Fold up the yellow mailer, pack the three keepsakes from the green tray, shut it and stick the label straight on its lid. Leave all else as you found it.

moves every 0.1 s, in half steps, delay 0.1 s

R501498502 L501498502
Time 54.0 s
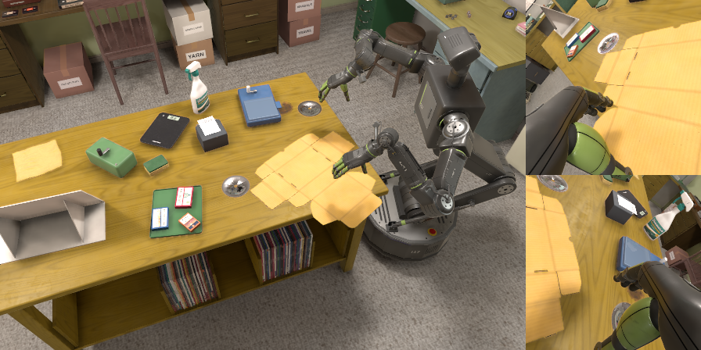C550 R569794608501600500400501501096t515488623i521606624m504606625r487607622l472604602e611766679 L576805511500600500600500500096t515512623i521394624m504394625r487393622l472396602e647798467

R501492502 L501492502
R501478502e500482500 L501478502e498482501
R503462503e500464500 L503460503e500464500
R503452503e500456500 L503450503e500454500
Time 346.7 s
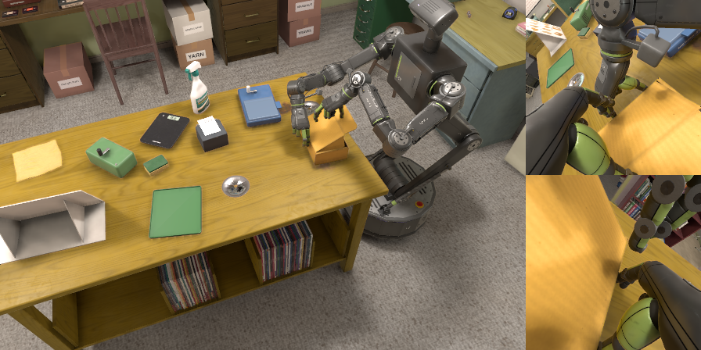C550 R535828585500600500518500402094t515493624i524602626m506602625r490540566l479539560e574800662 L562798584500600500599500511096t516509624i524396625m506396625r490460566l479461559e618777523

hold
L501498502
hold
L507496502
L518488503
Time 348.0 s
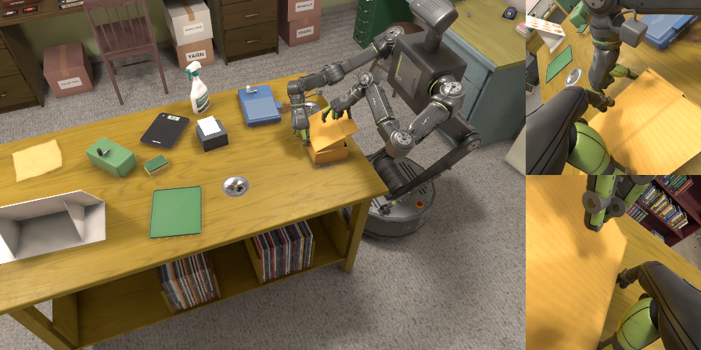C550 R535828585500600500518500402094t515493624i524601626m506602625r490540566l479539560e574800662 L572803586499600500599501512096t515510624i524396625m506396625r490460566l479461559e621777520

L514560504500500506500
L510552502498500510500
L506540500498500513500
L503528497499500517500
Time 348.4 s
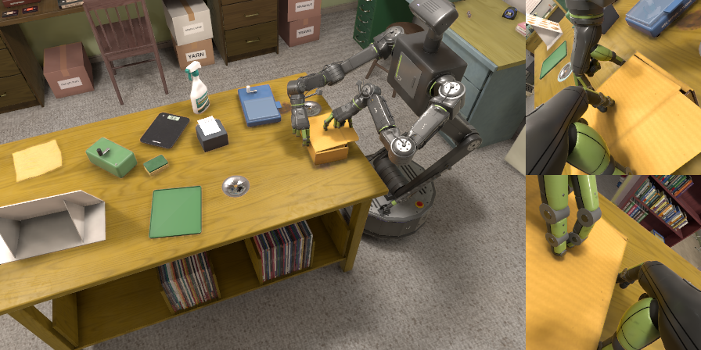C550 R535828585500600500518500402094t515493624i524601626m506602625r490540566l479539560e574800662 L574818587495600499599505512096t515511623i524396625m506396625r490460566l479461559e625787519

L502516499499500514500
L502508499499500508500
Rt500499500
Ri500501499 Lm500500501
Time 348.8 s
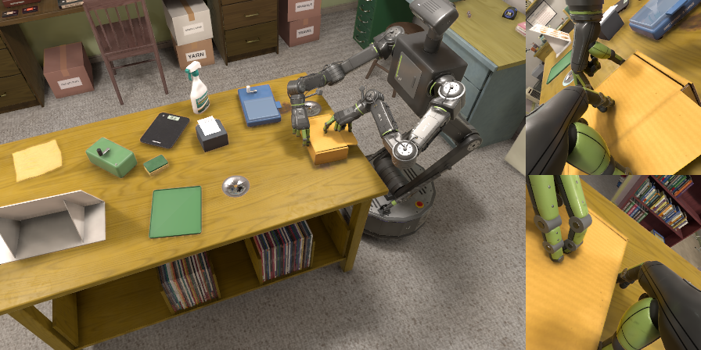C550 R535828585500600500518500402094t515493624i524601626m506602625r490540566l479539560e574800662 L574821587486599498598514512096t515511623i524396625m506396625r490460566l479461559e627789518

L500502500
Ri500500499
hold
Ri501505498 L500506500498500504500t500486501i500511500m500511500
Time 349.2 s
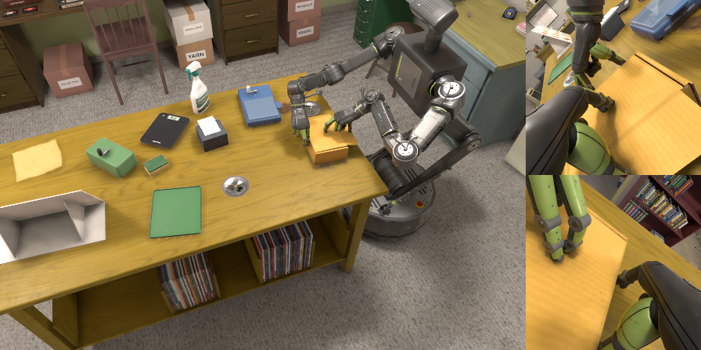C550 R535828585500600500518500402094t515492624i523599626m506602625r490540566l479539560e574799662 L574821587485599498598515512096t515511623i524396625m507396625r490460566l479461559e627789518

Ri501507497 L497510500499500517500i500512500m500512500
Ri501505498 L496512498498500525500t500489501i500511500e514514495
Rt501501500i501507497 L496512498497500527500m500506500e513514494
L493506498497500524500t500492501m499506501
